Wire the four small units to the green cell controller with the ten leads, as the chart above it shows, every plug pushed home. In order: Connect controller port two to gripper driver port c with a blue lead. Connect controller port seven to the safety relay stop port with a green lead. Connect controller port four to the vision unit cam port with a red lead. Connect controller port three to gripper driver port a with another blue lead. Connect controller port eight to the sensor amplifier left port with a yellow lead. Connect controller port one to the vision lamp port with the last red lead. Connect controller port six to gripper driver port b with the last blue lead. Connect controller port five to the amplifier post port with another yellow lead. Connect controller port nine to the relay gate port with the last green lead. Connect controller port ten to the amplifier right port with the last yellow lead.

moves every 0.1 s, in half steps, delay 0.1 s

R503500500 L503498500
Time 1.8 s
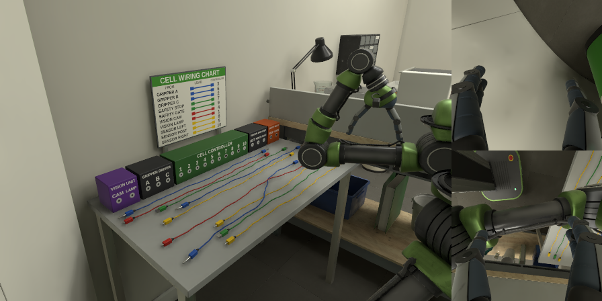C522 R623579476500600500412500548126t500425646i512574647m488574647e583604496 L459687312454588486579533449126t500575645i512426647m488426647e551659346

R503498500 L501496501
R503494500e500496500 L501490501e499492501
R504486501e501488501 L501482501e499484501
R504476501e501480501 L503474500e499474501
R504468501e501472501 L503466500e500466500
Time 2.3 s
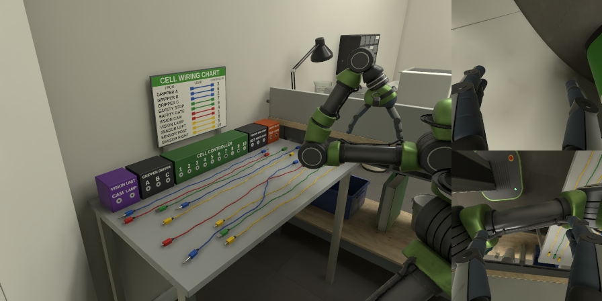C522 R623578476500600500412500548126t500425646i512574647m488574647e583604496 L459686312454588486579533449126t500575645i512426647m488426647e551658346

R503460500e500464500 L503458500e500458500
R501452501e500456500 L501448499e499450501
R501444501e500446500 L500440500e497444500
R503434500e499438501 L501432501e497440500
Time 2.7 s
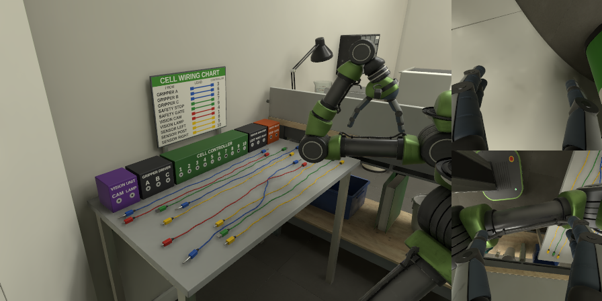C522 R623571476500600500412500548126t500425646i512574647m488574647e583598496 L459679312454588486579533449126t500575645i512426647m488426647e551652346

R504430501e499432501 L501428501e496438501
R504432501e499434501 L503430500e497440500
R504438501e500442500 L503436500e497442500
R503442500e500446500 L503442500e499444501
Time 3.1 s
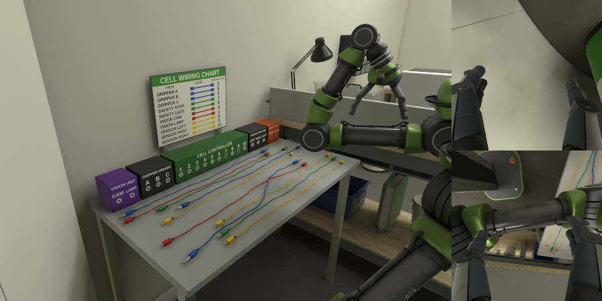C522 R623561476500600500412500548126t500425646i512574647m488574647e583587496 L459669312454588486579533449126t500575645i512426647m488426647e551643346

R503444500e500448500 L503442500e499444501
R503446500e500450500 L501444501e499444501
R503448500e500452500 L503446500e499444501
R504446501e500450500 L501444501e499444501
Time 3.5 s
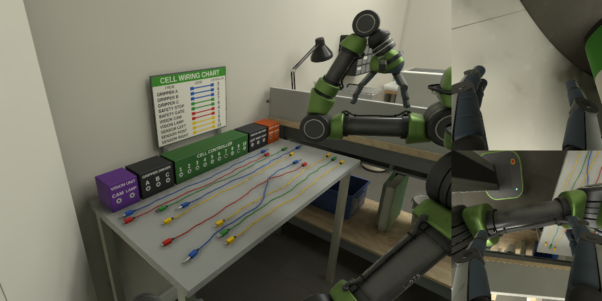C522 R623552476500600500412500548126t500425646i512574647m488574647e583578496 L459660312454588486579533449126t500575645i512426647m488426647e551634346

R504446501e500450500 L503444500e499444501
R504446501e501450501 L503444500e499444501
R503444500e500448500 L503442500e499444501
R503444500e500448500 L503442500e499444501
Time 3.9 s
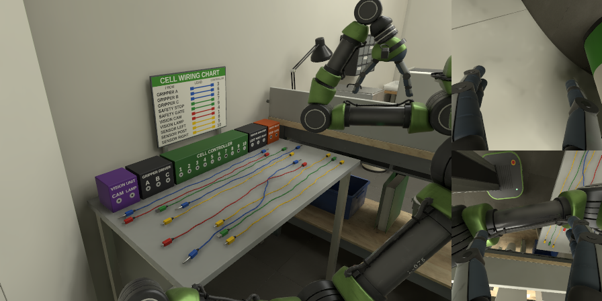C522 R623543476500600500412500548126t500425646i512574647m488574647e583570496 L459651312454588486579533449126t500575645i512426647m488426647e551625346

R503444500e500448500 L501442501e499444501
R504446501e500448500 L501442501e499444501
R503446503e501450501 L501442501e499444501
R503446503e501450501 L504442501e499444501
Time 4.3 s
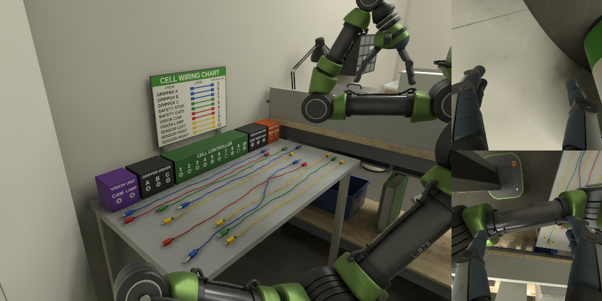C522 R623535476500600500412500548126t500425646i512574647m488574647e583561496 L459643312454588486579533449126t500575645i512426647m488426647e551617346

R504444501e500448500 L504442501e499444501
R503444500e500448500 L503444500e499444501
R503446500e500448500 L503444500e499444501
R503446500e500450500 L501444501e499444501
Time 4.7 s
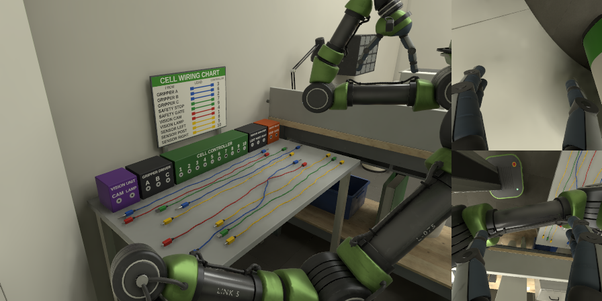C522 R623526476500600500412500548126t500425646i512574647m488574647e583552496 L459634312454588486579533449126t500575645i512426647m488426647e551608346

R504446501e500450500 L501444501e499444501
R504446501e500450500 L501444501e499444501
R504446501e500450500 L503444500e499444501
R504444501e500448500 L503440500e499444501
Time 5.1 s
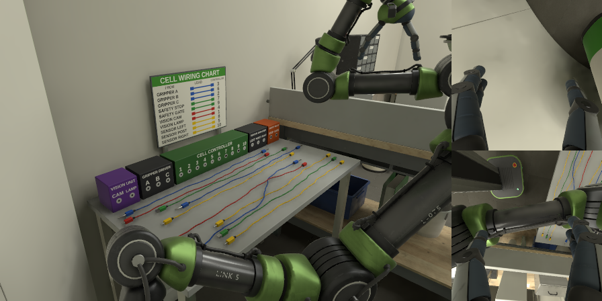C522 R623517476500600500412500548126t500425646i512574647m488574647e583544496 L459625312454588486579533449126t500575645i512426647m488426647e551600346

R504446501e500448500 L503442500e499444501
R504446501e500450500 L503444500e499444501
R504446501e500450500 L503444500e499444501
R503444500e500448500 L504442501e499444501
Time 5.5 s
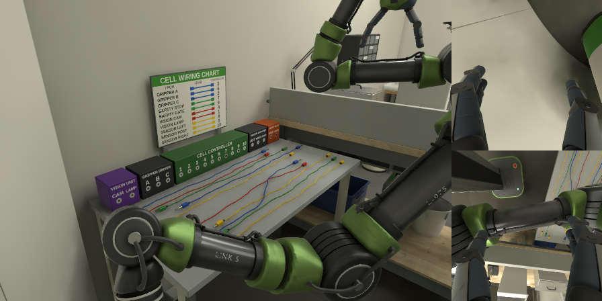C522 R623509476500600500412500548126t500425646i512574647m488574647e583535496 L459617312454588486579533449126t500575645i512426647m488426647e551591346

R503444500e500448500 L504442501e499444501
R503444500e500448500 L504442501e499444501
R504446501e500450500 L501444501e499444501
R504446501e500450500 L501444501e497444500
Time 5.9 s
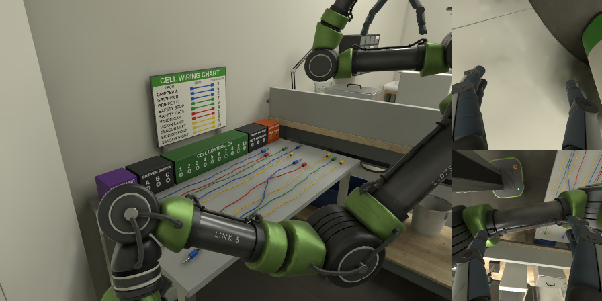C522 R623500476500600500412500548126t500425646i512574647m488574647e583526496 L459608312454588486579533449126t500575645i512426647m488426647e551582346

R504448501e501452501 L501446501e499444501
R504446501e500450500 L503444500e499444501
R504448501e500450500 L503444500e499444501
R504446501e500450500 L503444500e499444501
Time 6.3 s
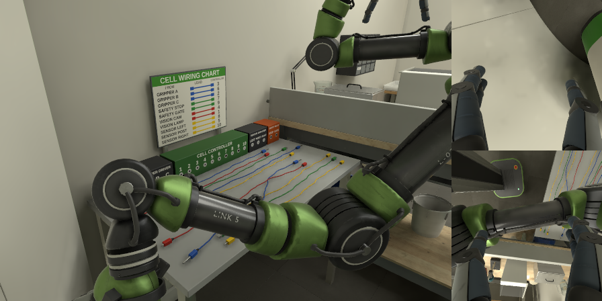C522 R623492476500600500412500548126t500425646i512574647m488574647e583518496 L459600312454588486579533449126t500575645i512426647m488426647e551574346

R504448501e500452500 L503444500e499444501
R504450501e501454499 L504448501e499444501
R504456501e501460499 L504454501e501446501
R504464501e501468499 L504462501e501454501
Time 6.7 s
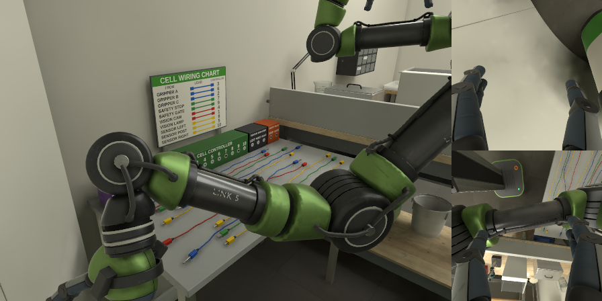C522 R623484476500600500412500548126t500425646i512574647m488574647e583510496 L459591312454588486579533449126t500575645i512426647m488426647e551565346

R504472501 L501470501e499466501
R504482501 L501480501e499478501
hold
hold
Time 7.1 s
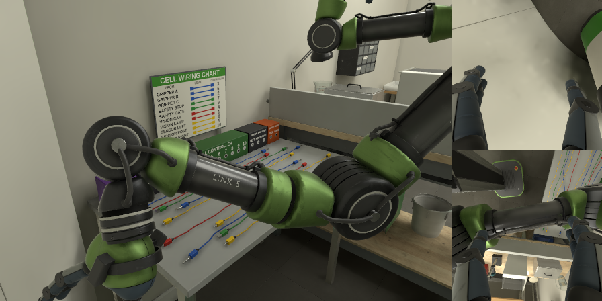C522 R623479476500600500412500548126t500425646i512574647m488574647e583505496 L459588312454588486579533449126t500575645i512426647m488426647e551559346

hold
hold
R500502497496504496500t500506500i500494500m500494500 L507498507499502501500t500493500i500507500m500507500
R496508493490510493500t500512500i500488500m500488500 L510502515t500488500i500512500m500512500
R490518487481518485500t500511500i500489500m500489500 L515512528496504501500t500488500i500512500m500512500
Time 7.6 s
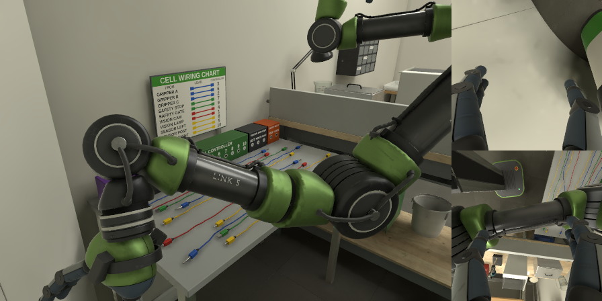C522 R622479476501600499413501549124t500429646i512570647m488570647e583505496 L459587313454588486579533449124t500571646i512430647m488430647e552559346

R486528486476524479500t500511499i500490499m500490499 L519522541493506502500t500489500i500511500m500511500
R481534485471528475500t500511499i500489499m500489499 L523528548493508502500t500489500i500511500m500511500
R479536485468530475500t500511500i500489500m500489500 L526530550492510503500t500489500i500511500m500511500
R477534483468532475500t500512500i500488500m500488500 L529530550493510502500t500489500i500511500m500511500
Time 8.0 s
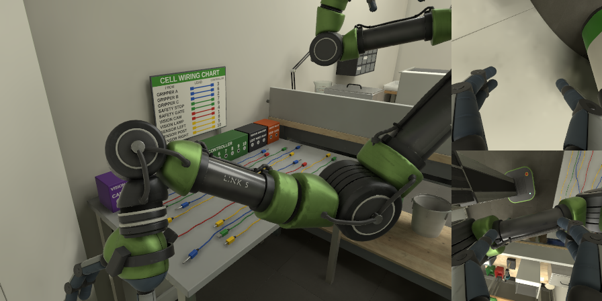C522 R620484473511598486421518559094t500444645i512555646m488555646e586514498 L462591319453587485577532445094t500556646i512445647m488445647e555563350

R476534482468534475500t500513500i500487500m500487500 L531530552493510502500t500489500i500511500m500511500
R474536483470534474500t500512500i500488500m500488500 L532528550492510503500t500489500i500511500m500511500
R473538485470534474500t500512500i500488500m500488500 L532528550492510503500t500489500i500511500m500511500
R472538489470534474500t500512500i500488500m500488500 L533528549492510503500t500489500i500512500m500512500
